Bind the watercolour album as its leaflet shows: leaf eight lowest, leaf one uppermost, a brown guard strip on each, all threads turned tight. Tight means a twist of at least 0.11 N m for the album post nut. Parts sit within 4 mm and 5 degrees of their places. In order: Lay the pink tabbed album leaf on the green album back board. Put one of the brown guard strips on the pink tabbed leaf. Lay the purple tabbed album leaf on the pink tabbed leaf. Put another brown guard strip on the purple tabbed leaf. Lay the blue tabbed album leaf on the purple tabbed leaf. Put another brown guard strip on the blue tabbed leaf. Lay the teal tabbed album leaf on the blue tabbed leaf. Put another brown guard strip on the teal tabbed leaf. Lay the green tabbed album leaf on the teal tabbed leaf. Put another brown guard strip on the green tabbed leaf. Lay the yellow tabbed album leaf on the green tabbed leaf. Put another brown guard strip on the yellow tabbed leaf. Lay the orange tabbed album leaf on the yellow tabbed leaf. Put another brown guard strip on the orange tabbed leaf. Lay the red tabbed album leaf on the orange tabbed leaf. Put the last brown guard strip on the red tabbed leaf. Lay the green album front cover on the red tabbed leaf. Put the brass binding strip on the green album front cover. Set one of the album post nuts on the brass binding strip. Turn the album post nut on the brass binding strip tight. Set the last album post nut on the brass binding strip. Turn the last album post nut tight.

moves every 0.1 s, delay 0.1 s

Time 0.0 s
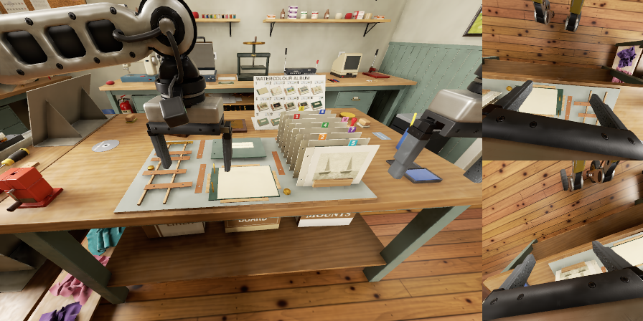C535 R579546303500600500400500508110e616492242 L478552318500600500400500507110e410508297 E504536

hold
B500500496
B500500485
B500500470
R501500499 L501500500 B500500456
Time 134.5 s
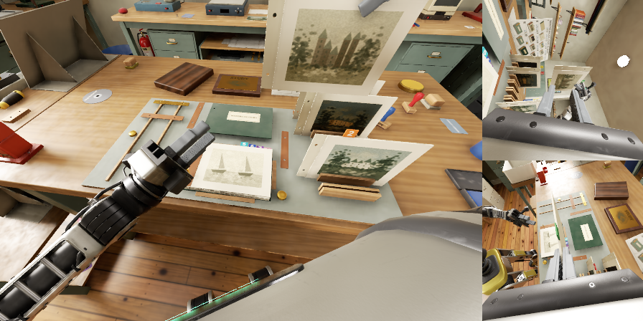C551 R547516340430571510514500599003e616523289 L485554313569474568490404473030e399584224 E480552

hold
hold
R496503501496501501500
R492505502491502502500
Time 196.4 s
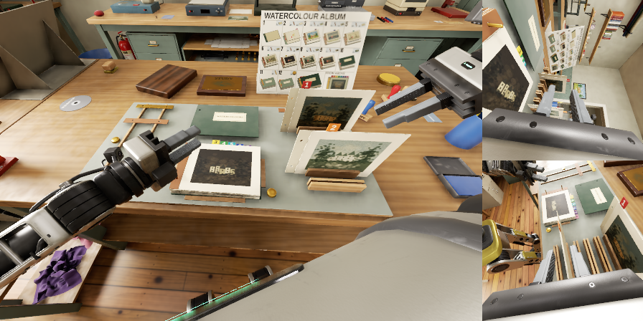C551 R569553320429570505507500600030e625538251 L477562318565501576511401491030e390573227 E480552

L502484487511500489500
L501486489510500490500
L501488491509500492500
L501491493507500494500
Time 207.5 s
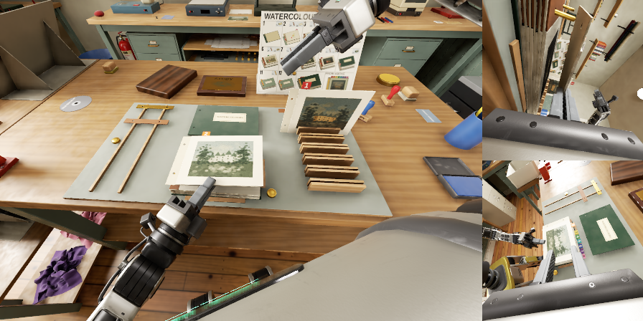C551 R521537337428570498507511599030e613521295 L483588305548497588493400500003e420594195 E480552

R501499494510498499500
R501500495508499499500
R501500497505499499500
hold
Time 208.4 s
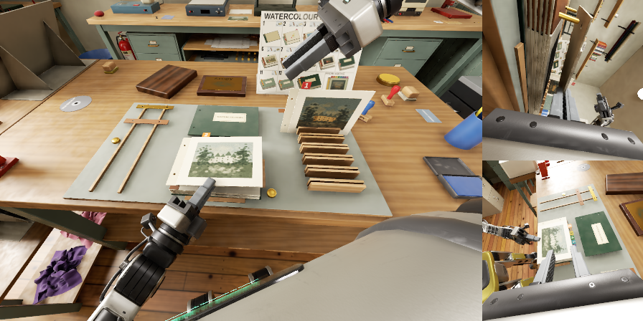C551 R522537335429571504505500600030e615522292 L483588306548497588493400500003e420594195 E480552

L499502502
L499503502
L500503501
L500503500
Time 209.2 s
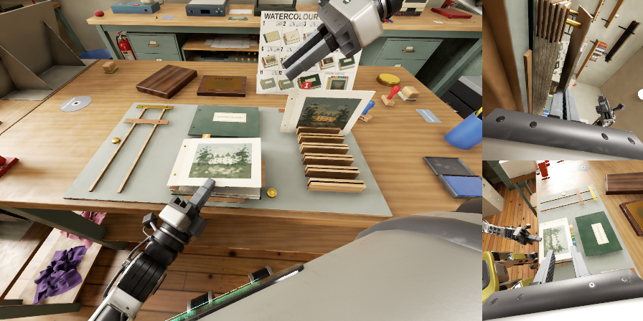C551 R522537335429571504506500600030e615522292 L482591307548497588493400500003e421594196 E480552

L500508500
L500506500
hold
hold
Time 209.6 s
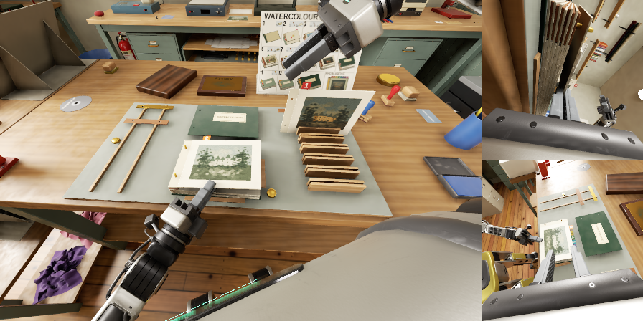C551 R522537335429571504506500600030e615522292 L482593307548497588493400500003e421594195 E480552

L500500499500500500510
L500500499500500500507
L500500500
hold
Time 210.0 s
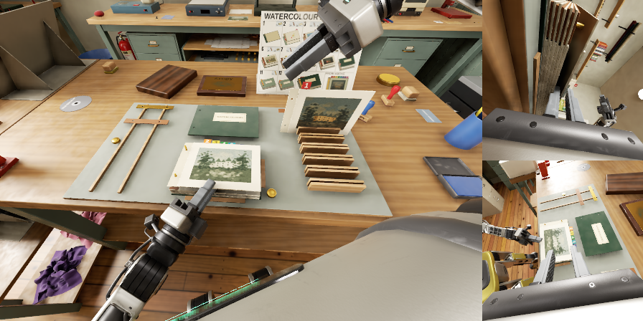C551 R522537335429571504506500600030e615522292 L482593307548497588493400500010e421594195 E480552

L497500494
L491500483
L488491479
L489475483
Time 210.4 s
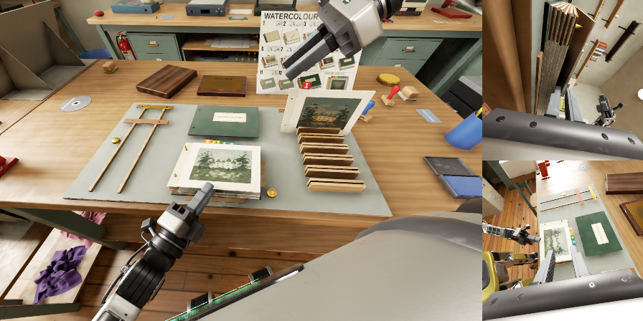C551 R522537335429571504505500600030e615522292 L480593302548497588493400500010e419591189 E480552

L486470499496500501500
L478477519490501502500
L472486533486502503500e447482553
L469493538484502504500e450474556
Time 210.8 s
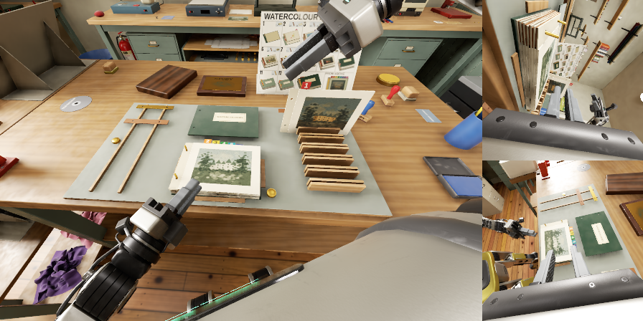C551 R522537335429571504506500600030e615522292 L470581307549509586496401513010e401584201 E480552

L468498538483502504500e456466553
L467498538483502504500
L466498538483501504500
L465497539483501504500
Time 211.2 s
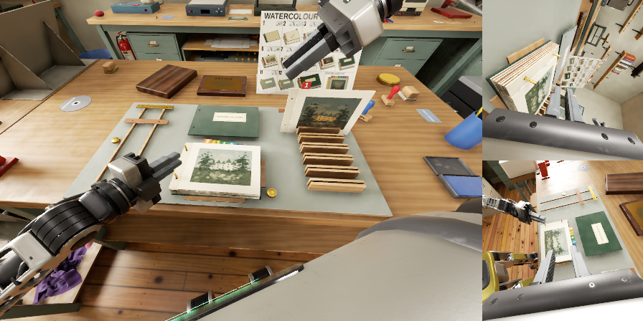C551 R522537335429571504506500600030e615522292 L456580324550535580503408538010e384567223 E480552

L465497538482502505500e487462540
L466496534482501505500
L470496528482500505500
L471498520482499505500
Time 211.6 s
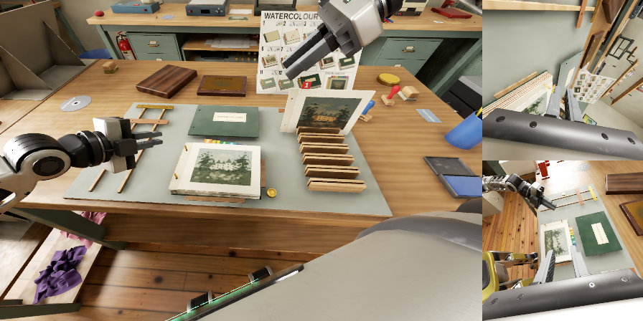C551 R522537335429571504506500600030e615522292 L441579339547559566510422562010e381554239 E480552

L474499511483499506500
L476500502483497507500
L479502494483496508500
L481503487484495509500
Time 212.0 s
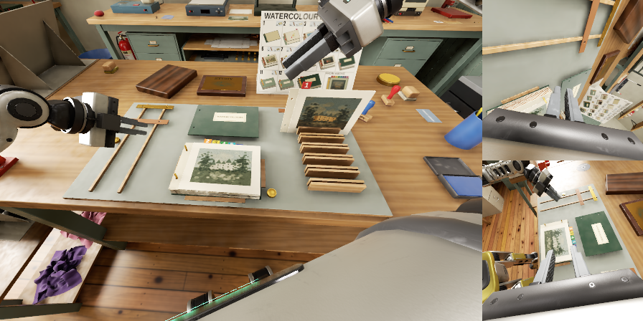C551 R522537335429571504506500600030e615522292 L430579341538578549515442580010e382547247 E480552

L482503482485494509500
L483503479485494509500
L483503479484495509500
L483503479484495510500
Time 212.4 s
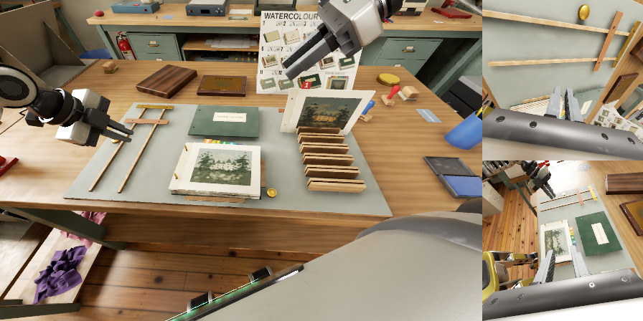C551 R522537335429571504505500600030e615522292 L422581332522592532514465593010e382542249 E480552

L484502479485495510500
L485502479486495509500
L486502481487495508500
L488501484488496507500
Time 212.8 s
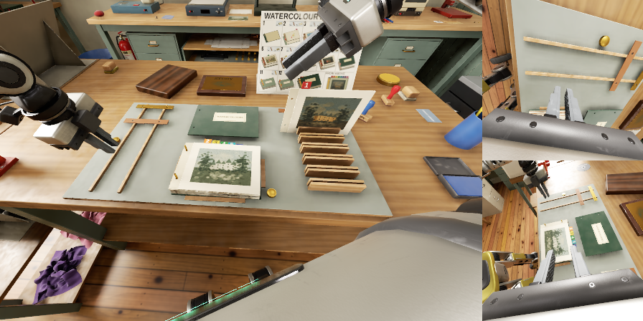C551 R522537335429571504505500600030e615522292 L416581324509599514510485598010e382538251 E480552

L490501487490497505500
L493501490493497504500
L495500493495498503500
hold
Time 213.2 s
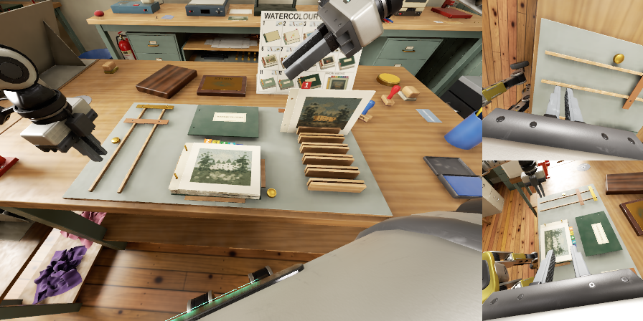C551 R522537335429571504506500600030e615522292 L412582318500600501506499600010e383537253 E480552

hold
hold
hold
B500500498
B500500489
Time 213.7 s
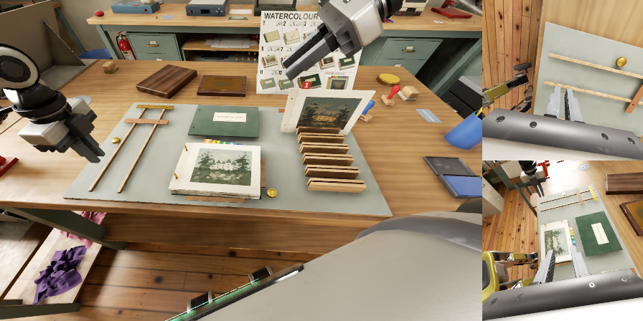C551 R522537335429571504506500600030e615522292 L411582318500600500506500600010e383537252 E480552

B500500475
B500500460
L501500501 B500500448
R501500500 B500500439
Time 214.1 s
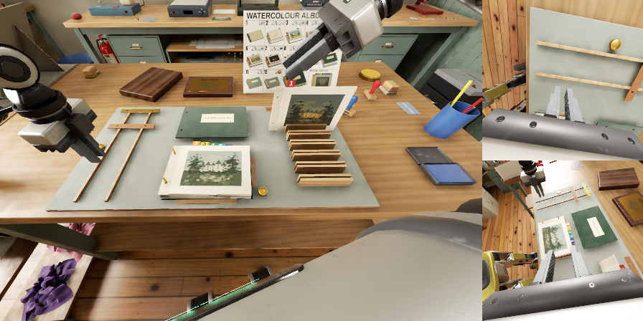C551 R522537335429571504506500600030e613522295 L412582318500600500506500600010e382537250 E480552

R501500500500501500500 B500500433
R501500500 L501500500 B500500429
B500500429
B500500433
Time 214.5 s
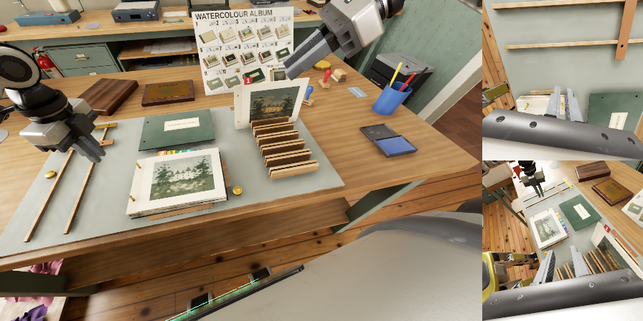C551 R522537335429571504506500600030e615522291 L412582318500600500506500600010e383537253 E480552

B500500439
B500500448
L499500500 B500500460
R499500500 L499500499 B500500474
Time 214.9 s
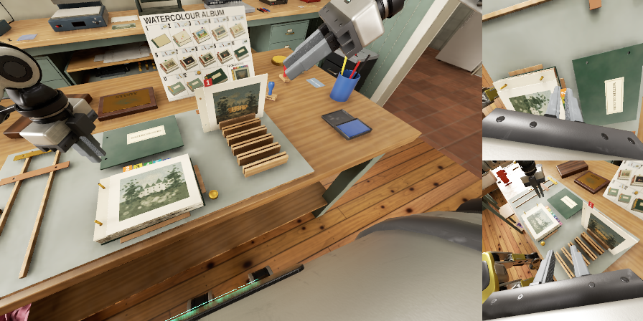C551 R522537335429571504506500600030e615522292 L412582318500600500506500600010e383537253 E480552

B500500488
R498500500500499500500 L498500499
Le499497499
L500500500
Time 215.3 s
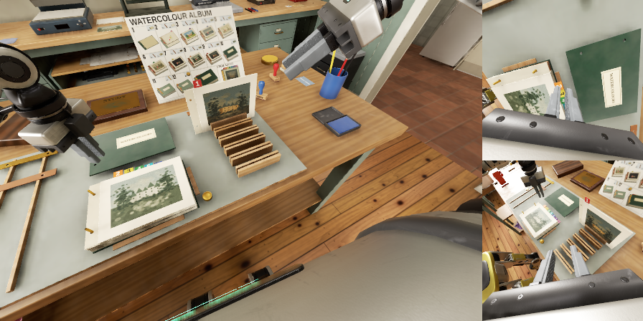C551 R521537335429571504506500600030e615522292 L411582318500600500506500600010e383537253 E480552

hold
hold
hold
L488501499500497500524
L475502498500494500500
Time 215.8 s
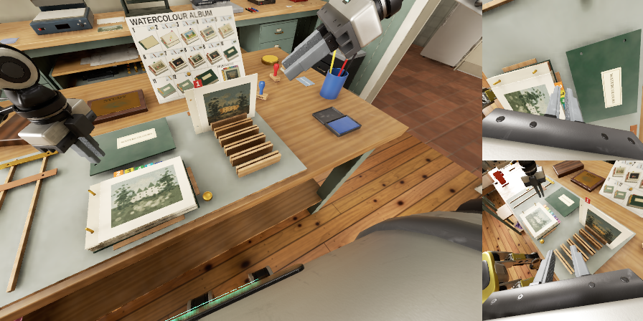C551 R521537335429571504506500600030e615522292 L411582318500600500505500600011e382537252 E480552

L463503497500492500500
L455504496500490500500
L450505496500489500500
L449505496500488500500
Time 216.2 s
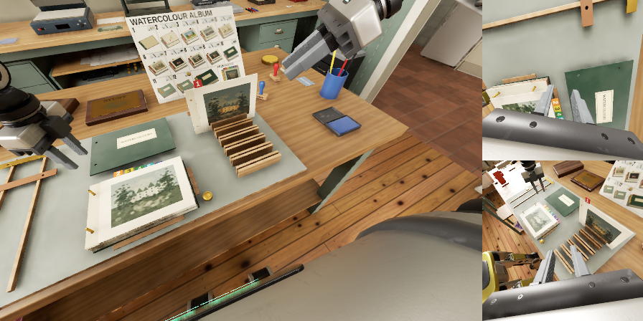C551 R522537335429571504506500600030e615522292 L393583317500600500491500600034e379537246 E480552

L449504496500488500500
L449504496500488501500
L450504496500488501500
L450504496500489501500e501496503
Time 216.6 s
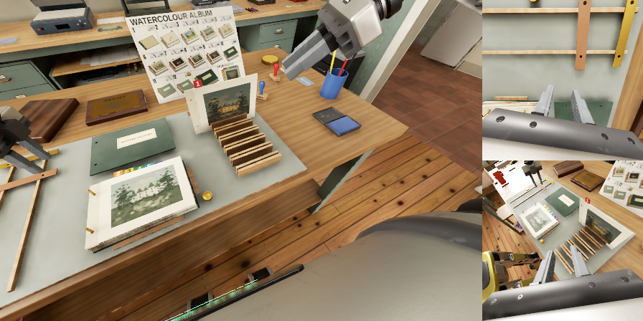C551 R522537335429571504506500600030e615522292 L368586315500600500471500596034e378536244 E480552

L453505496500489500500e502494508
L459507497500490500500
L469513498500493501500
L480518499500496501500
